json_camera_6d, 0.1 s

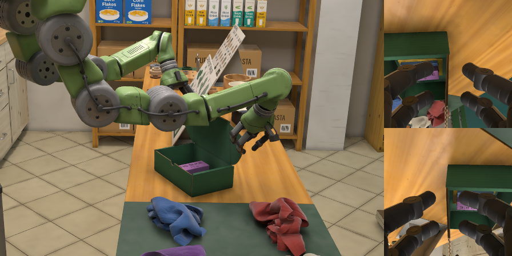R 157 48 1668, -25 64 72, -85 21 -48, 24, tips 19 -20 145, 18 19 144, -18 19 144, -18 -18 144. L -28 -54 1947, 31 95 -9, 85 -23 48, 30, tips 18 22 147, 18 -23 147, -18 -24 147, -18 23 147. Base. Camera 1592, 3 -94 -33
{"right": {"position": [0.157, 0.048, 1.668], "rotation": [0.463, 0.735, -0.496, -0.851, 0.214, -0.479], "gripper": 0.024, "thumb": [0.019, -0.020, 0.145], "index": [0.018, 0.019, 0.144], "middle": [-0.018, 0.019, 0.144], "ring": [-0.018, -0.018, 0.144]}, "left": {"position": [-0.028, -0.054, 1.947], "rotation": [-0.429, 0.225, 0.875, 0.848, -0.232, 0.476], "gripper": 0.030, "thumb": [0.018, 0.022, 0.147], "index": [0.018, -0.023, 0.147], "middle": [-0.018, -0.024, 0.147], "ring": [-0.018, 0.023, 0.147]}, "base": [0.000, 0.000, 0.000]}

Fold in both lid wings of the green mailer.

{"right": {"position": [0.143, 0.042, 1.688], "rotation": [0.476, 0.727, -0.495, -0.848, 0.230, -0.478], "gripper": 0.021, "thumb": [0.019, -0.017, 0.145], "index": [0.018, 0.015, 0.144], "middle": [-0.018, 0.015, 0.144], "ring": [-0.018, -0.014, 0.144]}, "left": {"position": [-0.017, -0.047, 1.931], "rotation": [-0.430, 0.227, 0.874, 0.848, -0.232, 0.477], "gripper": 0.012, "thumb": [0.018, 0.018, 0.144], "index": [0.018, -0.015, 0.144], "middle": [-0.018, -0.016, 0.144], "ring": [-0.018, 0.015, 0.144]}, "base": [0.000, 0.000, 0.000]}
